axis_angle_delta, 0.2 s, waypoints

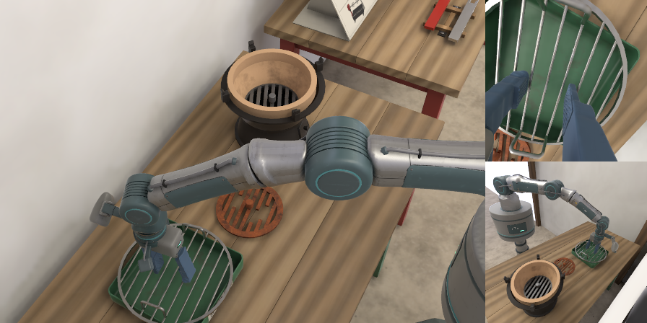R 605 488 54, 0 0 -100, 91 42 0, 57. Camera -1 787 1218, 46 -42 -78, -70 -72 -3

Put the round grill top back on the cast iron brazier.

position: 0.0 0.0 -0.4; rotation: -0.91 -0.41 -0.06 0.3
